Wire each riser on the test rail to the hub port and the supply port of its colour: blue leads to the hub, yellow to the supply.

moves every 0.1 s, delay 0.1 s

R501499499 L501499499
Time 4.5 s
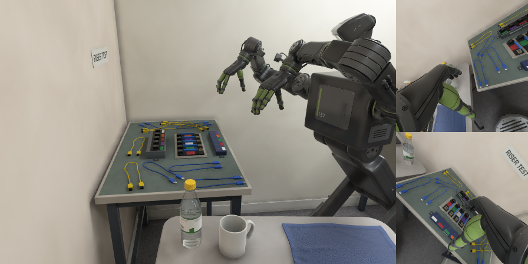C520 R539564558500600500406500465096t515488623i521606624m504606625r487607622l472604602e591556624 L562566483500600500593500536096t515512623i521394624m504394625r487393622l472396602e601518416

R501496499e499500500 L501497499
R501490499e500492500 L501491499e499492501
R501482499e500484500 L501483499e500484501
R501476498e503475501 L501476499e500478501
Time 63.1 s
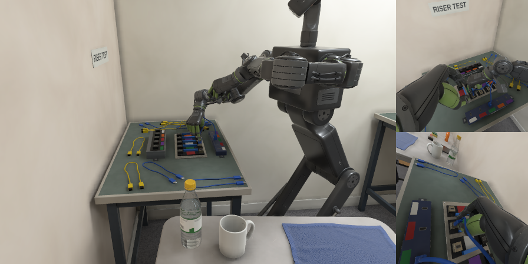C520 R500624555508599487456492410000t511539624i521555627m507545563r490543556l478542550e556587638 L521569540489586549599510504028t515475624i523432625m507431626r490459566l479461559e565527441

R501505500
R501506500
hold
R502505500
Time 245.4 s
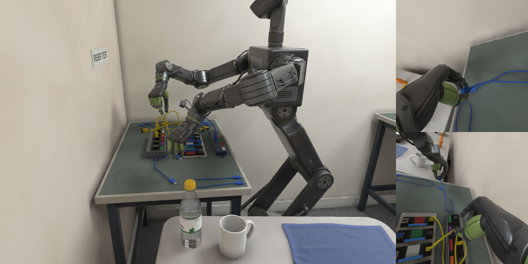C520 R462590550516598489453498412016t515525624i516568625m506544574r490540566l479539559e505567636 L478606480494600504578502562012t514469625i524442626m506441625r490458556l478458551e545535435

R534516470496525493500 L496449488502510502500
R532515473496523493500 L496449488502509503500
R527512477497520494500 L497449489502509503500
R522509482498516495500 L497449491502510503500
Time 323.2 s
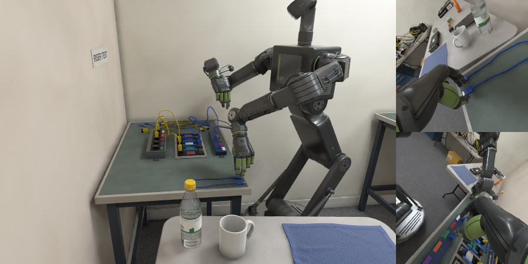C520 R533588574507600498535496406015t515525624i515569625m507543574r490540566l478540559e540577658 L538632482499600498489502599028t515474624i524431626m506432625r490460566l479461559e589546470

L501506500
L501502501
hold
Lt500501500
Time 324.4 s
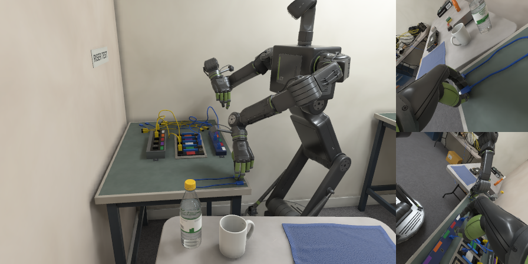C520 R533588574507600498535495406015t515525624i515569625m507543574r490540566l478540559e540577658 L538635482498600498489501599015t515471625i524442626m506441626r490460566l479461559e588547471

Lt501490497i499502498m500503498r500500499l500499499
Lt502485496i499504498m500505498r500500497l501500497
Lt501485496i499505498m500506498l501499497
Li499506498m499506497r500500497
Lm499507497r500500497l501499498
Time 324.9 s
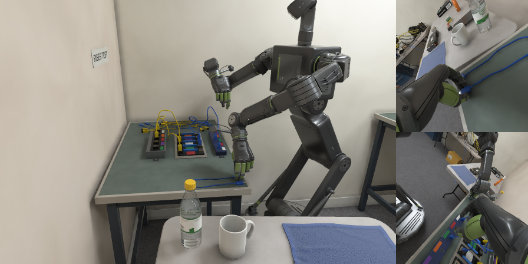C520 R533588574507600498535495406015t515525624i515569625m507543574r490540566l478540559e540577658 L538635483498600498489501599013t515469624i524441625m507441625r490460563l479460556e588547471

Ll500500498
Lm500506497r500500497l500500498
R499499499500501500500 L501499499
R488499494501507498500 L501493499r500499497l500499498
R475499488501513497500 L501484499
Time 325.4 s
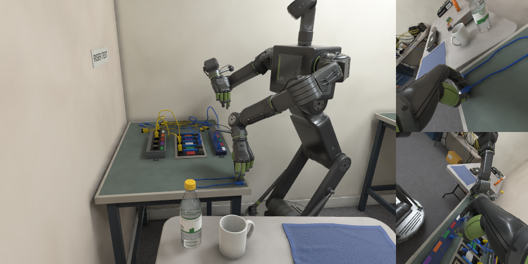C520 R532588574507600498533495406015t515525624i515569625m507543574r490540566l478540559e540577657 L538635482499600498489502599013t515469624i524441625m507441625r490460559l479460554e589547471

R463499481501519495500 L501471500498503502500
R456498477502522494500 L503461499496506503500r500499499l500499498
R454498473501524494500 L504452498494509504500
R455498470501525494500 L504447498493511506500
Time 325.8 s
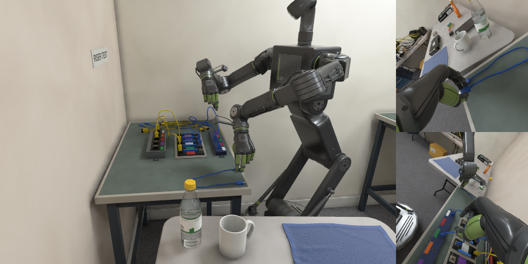C520 R515588565515599497505496400015t515525624i515569625m507543574r490540566l478540559e535575648 L538621482495600494495505600013t515469624i524441625m507441625r490459557l478459551e592538467

R457498468500524493500 L505445496492513507500r499499499
R459497466500524493500 L506445494491513507500
R464497462499524494500 L506446493491513507500e522470489
R475496461499524494500 L507446492491513507500e526470489
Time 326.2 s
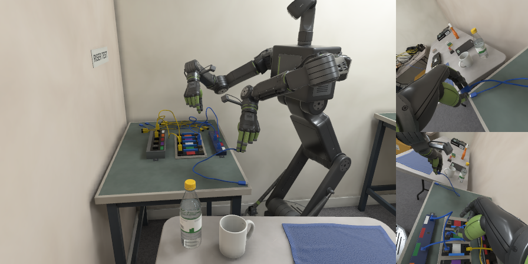C520 R497587551523597491469499405015t515525624i515569625m507543574r490540566l478540559e531571633 L540598480483597484513518598013t515469624i524441625m507441625r490458556l478458551e601524461

R501497476499521494500 L508447490491513507500e531473489
R526498495498518495500 L508448489492513506500
R531498506498514497500 L509446489492513506500
R523498508499510498500 L510446488491513507500
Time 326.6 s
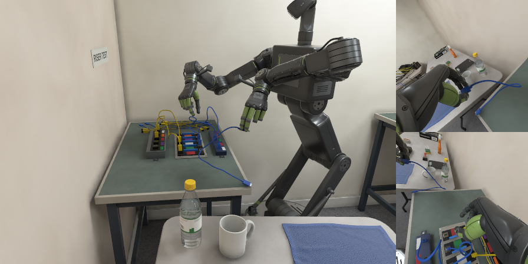C520 R500586542527595481443500418015t515525624i515569625m507543574r490540566l478540559e533575633 L542575474470593478529531590013t515469624i524441625m507441625r490458556l478458551e617514456

R511499505 L509448486491513507500
R504500502500501499500 L509450484491513507500
L509450483491513507500
R500499501500500500500 L510449483491513507500
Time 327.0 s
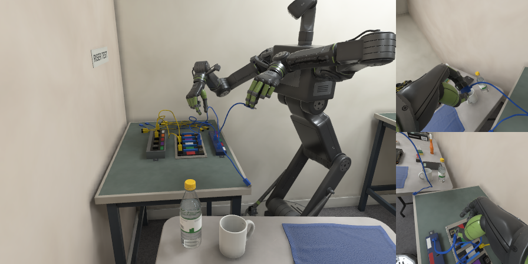C520 R504586544527594479438500422015t515525624i515569625m507543574r490540566l478540559e534576635 L546553468456586473542546578013t515469624i524441625m507441625r490458556l478458551e639514452

L510447485491513508500
L510448487492513507500
R501499501 L508453489493511506500
L506456491494508505500e520506502
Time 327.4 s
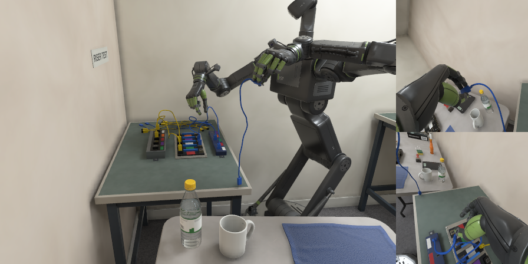C520 R504586544527594479438500422015t515525624i515569625m507543574r490540566l478540559e534576635 L549531461442577473550560563013t515469624i524441625m507441625r490458556l478458551e656522451

L504454493
L503451496499501501500
L502457499
L501466503
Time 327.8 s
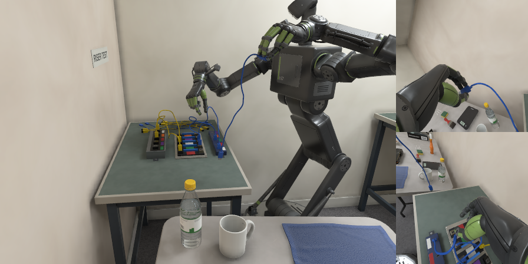C520 R504586544527594479438500422015t515525624i515569625m507543574r490540566l478540559e534576635 L550512458439574473551564558013t515469624i524441625m507441625r490458556l478458551e657517452

L497476517
L492485532e483471506
L489489541
L488491542
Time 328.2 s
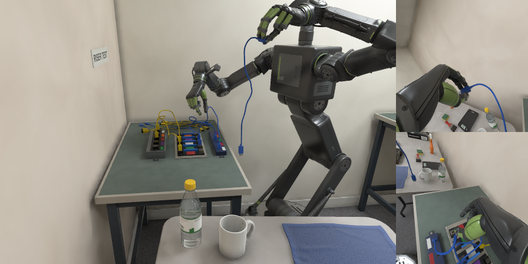C520 R504586543527594479438500422015t515525624i515569625m507543574r490540566l478540559e534576635 L548503466439574473551564558013t515469624i524441625m507441625r490458556l478458551e650506455

L488493541
L489495540
L490496540e476470517
L490496540
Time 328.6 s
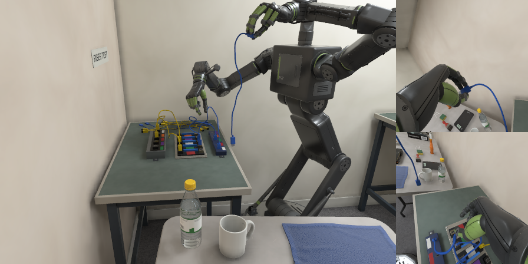C520 R504586544527594479438500422015t515525624i515569625m507543574r490540566l478540559e534576635 L542500483439574473551564558013t515469624i524441625m507441625r490458556l478458551e639494461

L490497540
L489498540
L489498539
L490499535
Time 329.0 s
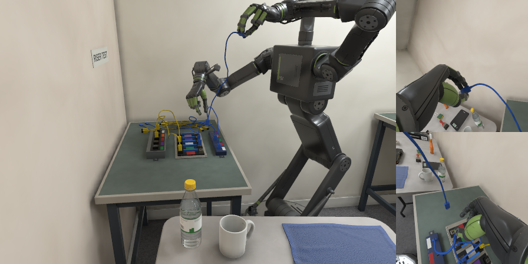C520 R504586544527594479438500422015t515525624i515569625m507543574r490540566l478540559e534576635 L537500500438574473551564558013t515469624i524441625m507441625r490458556l478458551e627483470

L495499523
L499499510500501500500
L501499502
hold
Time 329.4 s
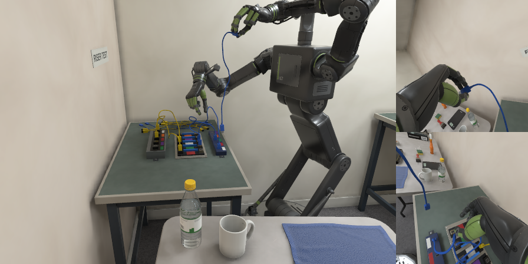C520 R503586544527594479438500422015t515525624i515569625m507543574r490540566l478540559e534576635 L535500508438574473551564558013t515469624i524441625m507441625r490458556l478458551e623480474

hold
hold
hold
hold
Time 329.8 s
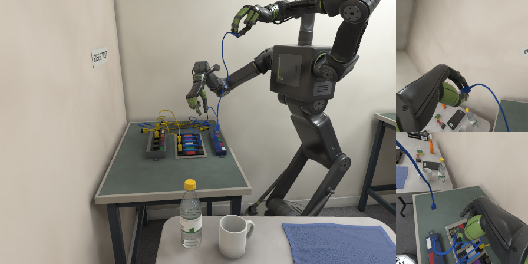C520 R504586544527594479438500422015t515525624i515569625m507543574r490540566l478540559e534576635 L535500508438574473551564558013t515469624i524441625m507441625r490458556l478458551e623480474

hold
hold
hold
hold
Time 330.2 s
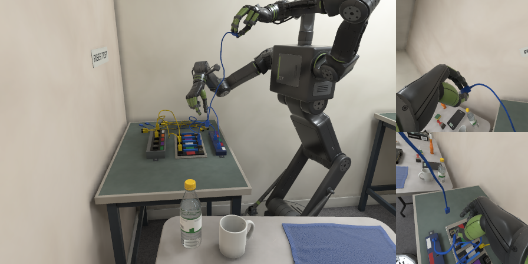C520 R504586544527594479438500422015t515525624i515569625m507543574r490540566l478540559e534576635 L535500508438574473551564558013t515469624i524441625m507441625r490458556l478458551e623481474

hold
hold
hold
hold
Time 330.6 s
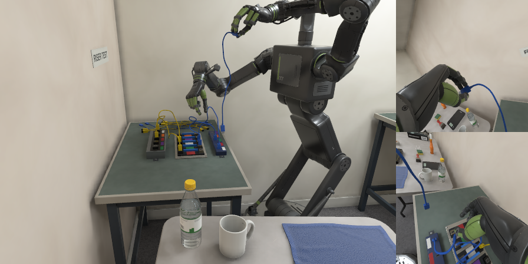C520 R504586544527594479438500422015t515525624i515569625m507543574r490540566l478540559e534576635 L535500508438574473551564558013t515469624i524441625m507441625r490458556l478458551e623481474

hold
Lt503487496m499506498r500499499
hold
hold
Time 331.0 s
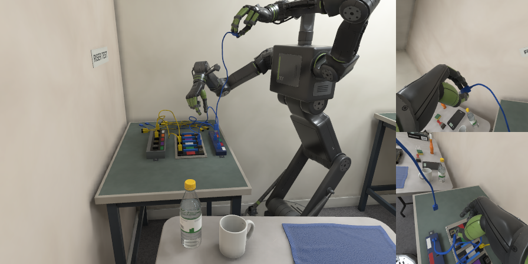C520 R504586544527594479438500422015t515525624i515569625m507543574r490540566l478540559e534576635 L535500508438574473551564558013t515468624i524441625m506441625r490457556l478458551e623481474

hold
hold
hold
hold
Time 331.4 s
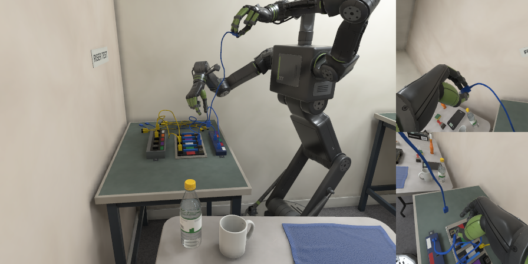C520 R504586544527594479438500422015t515525624i515569625m507543574r490540566l478540559e534576635 L535500508438574473551564558013t515468624i524441625m506441625r490457556l478458550e623481474

hold
hold
Lt501487496
hold
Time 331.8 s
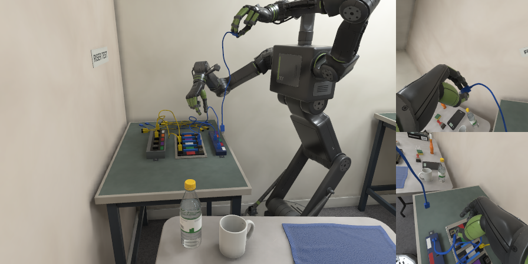C520 R504586544527594479438500422015t515525624i515569625m507543574r490540566l478540559e534576635 L535500508438574473551564558013t515468624i524441625m506441625r490457556l478458550e623481474

hold
hold
hold
hold
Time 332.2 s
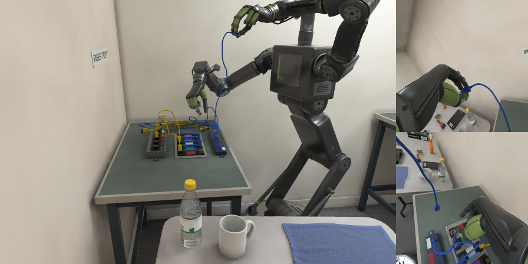C520 R504586544527594479438500422015t515525624i515569625m507543574r490540566l478540559e534576635 L535500508438574473551564558013t515468624i524441625m506441625r490457556l478458550e623480474

hold
hold
hold
hold
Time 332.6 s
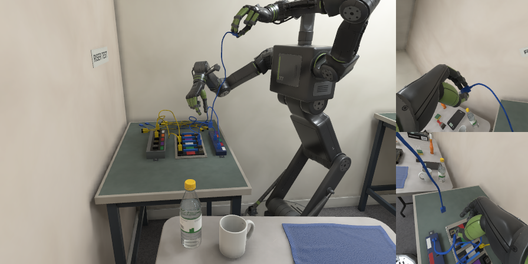C520 R504586544527594479438500422015t515525624i515569625m507543574r490540566l478540559e534576635 L535500508438574473551564558013t515468624i524441625m506441625r490457556l478458550e623480474

hold
hold
hold
hold
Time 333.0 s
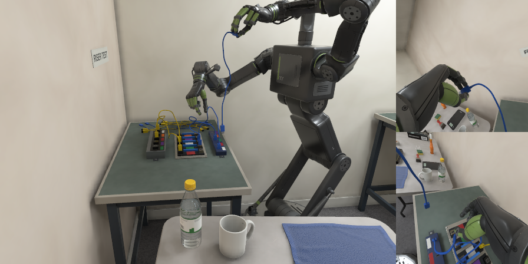C520 R504586544527594479438500422015t515525624i515569625m507543574r490540566l478540559e534576635 L535500508438574473551564558013t515468624i524441625m506441625r490457556l478458550e623480474

hold
hold
hold
hold
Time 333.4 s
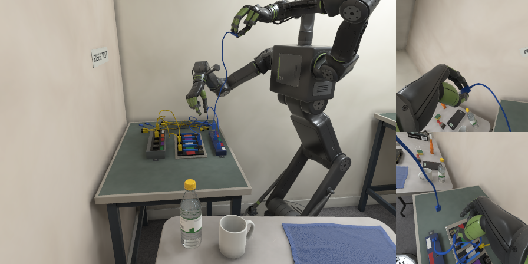C520 R504586544527594479438500422015t515525624i515569625m507543574r490540566l478540559e534576635 L535500508438574473551564558013t515468624i524441625m506441625r490457556l478458550e623481474

hold
hold
hold
hold
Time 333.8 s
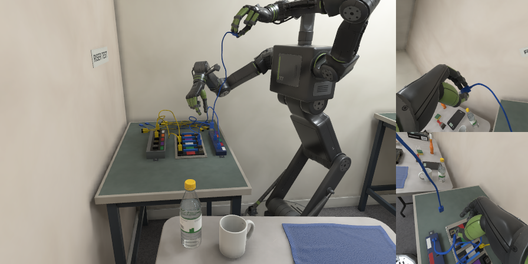C520 R504586544527594479438500422015t515525624i515569625m507543574r490540566l478540559e534576635 L535500508438574473551564558013t515468624i524441625m506441625r490457556l478458550e623481474

hold
hold
hold
hold
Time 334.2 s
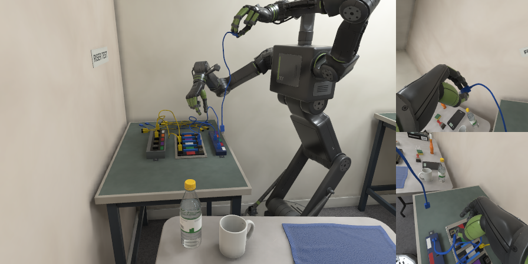C520 R504586544527594479438500422015t515525624i515569625m507543574r490540566l478540559e534576635 L535500508438574473551564558013t515468624i524441625m506441625r490457556l478458550e623481474

hold
hold
Lt500487496m500507497
hold
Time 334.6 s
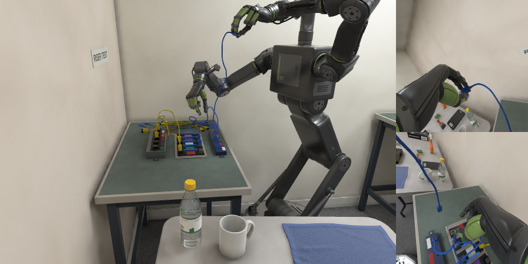C520 R504586544527594479438500422015t515525624i515569625m507543574r490540566l478540559e534576635 L535500508438574473551564558012t515468624i524441625m506441625r490457556l478458550e623481474

hold
hold
hold
hold
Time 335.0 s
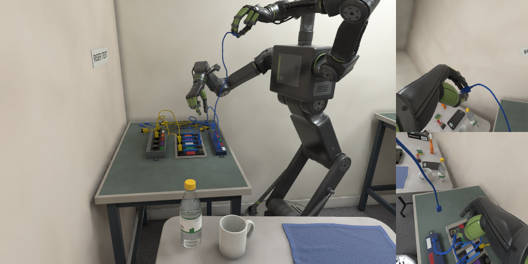C520 R504586544527594479438500422015t515525624i515569625m507543574r490540566l478540559e534576635 L535500508438574473551564558012t514468624i524441625m506441625r490457556l478458550e623481474

hold
hold
hold
hold
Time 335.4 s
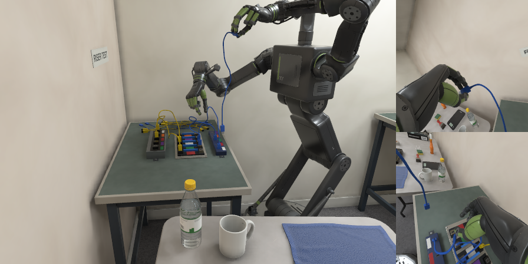C520 R504586544527594479438500422015t515525624i515569625m507543574r490540566l478540559e534576635 L535500508438574473551564558012t514468624i524441625m506441625r490457556l478458550e623481474

hold
Lt502487497
hold
hold
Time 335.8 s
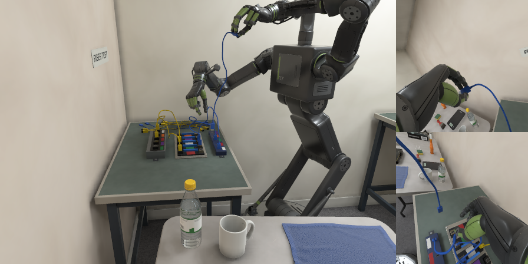C520 R504586544527594479438500422015t515525624i515569625m507543574r490540566l478540559e534576635 L535500508438574473551564558013t514469624i524441625m506441625r490457556l478458550e623481474

hold
hold
hold
hold
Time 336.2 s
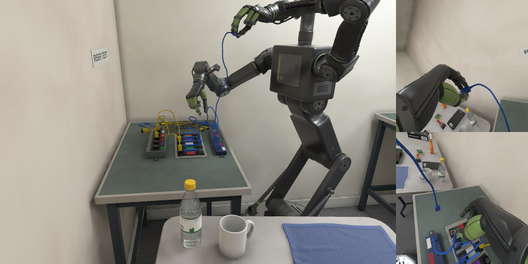C520 R504586544527594479438500422015t515525624i515569625m507543574r490540566l478540559e534576635 L535500508438574473551564558013t514469625i524441625m506441625r490457556l478458550e623481474

hold
hold
hold
hold
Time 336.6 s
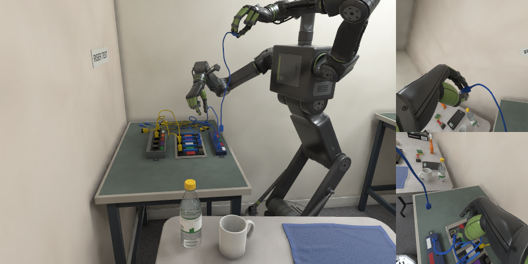C520 R504586544527594479438500422015t515525624i515569625m507543574r490540566l478540559e534576635 L535500508438574473551564558013t514469625i524441625m506441625r490457556l478458550e623481474

hold
hold
hold
hold
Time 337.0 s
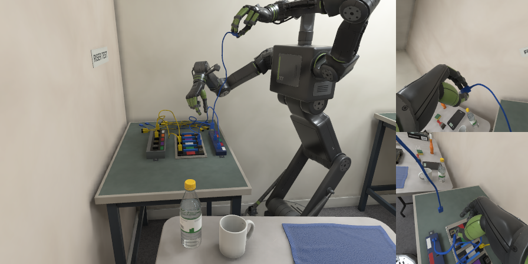C520 R504586544527594479438500422015t515525624i515569625m507543574r490540566l478540559e534576635 L535500508438574473551564558013t514469625i524441625m506441625r490457556l478458550e623481474

hold
hold
hold
hold
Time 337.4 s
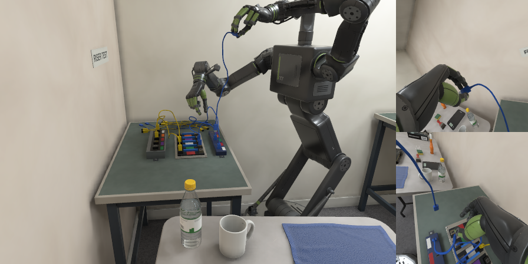C520 R504586544527594479438500422015t515525624i515569625m507543574r490540566l478540559e534576635 L535500508438574473551564558013t514469625i524441625m506441625r490457556l478458550e623480474

hold
hold
hold
hold
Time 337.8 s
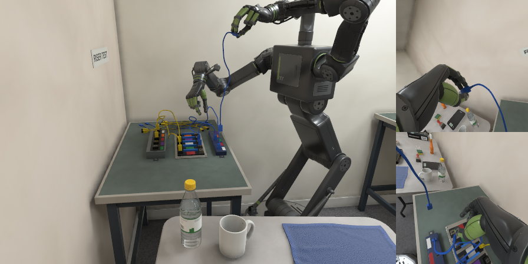C520 R504586544527594479438500422015t515525624i515569625m507543574r490540566l478540559e534576635 L535500508438574473551564558013t514469625i524441625m506441625r490457556l478458550e623481474

hold
hold
hold
hold
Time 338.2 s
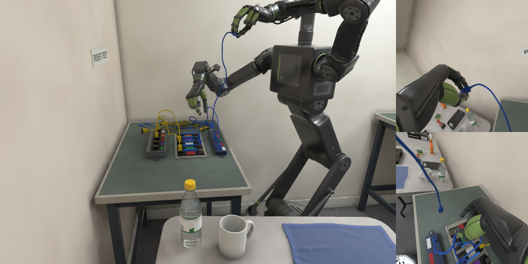C520 R504586544527594479438500422015t515525624i515569625m507543574r490540566l478540559e534576635 L535500508438574473551564558013t514469625i524441625m506441625r490457556l478458550e623481474

hold
hold
hold
hold
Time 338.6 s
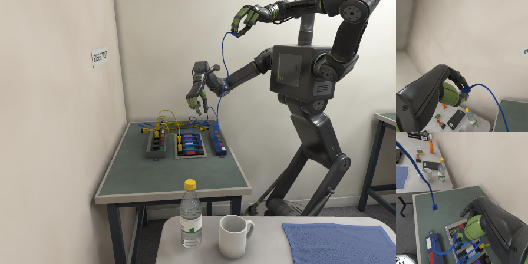C520 R504586544527594479438500422015t515525624i515569625m507543574r490540566l478540559e534576635 L535500508438574473551564558013t514469625i524441625m506441625r490457556l478458550e623481474

hold
hold
Lt503487496
hold
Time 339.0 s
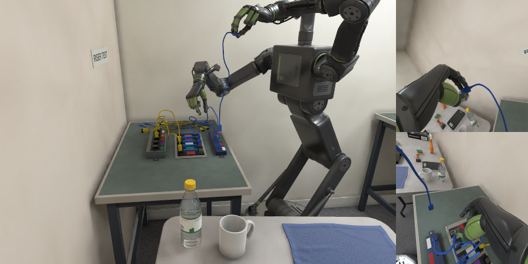C520 R504586544527594479438500422015t515525624i515569625m507543574r490540566l478540559e534576635 L535500508438574473551564558013t514469625i524441625m506441625r490457556l478458550e623481474

hold
hold
hold
hold
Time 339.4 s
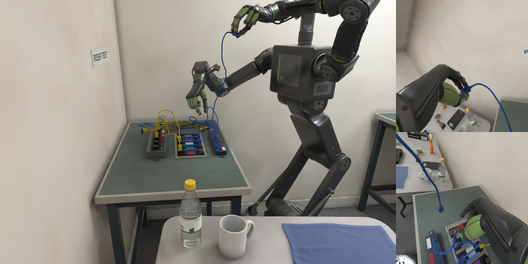C520 R504586544527594479438500422015t515525624i515569625m507543574r490540566l478540559e534576635 L535500508438574473551564558013t515469625i524441625m506441625r490457556l478458550e623481474

hold
hold
hold
hold
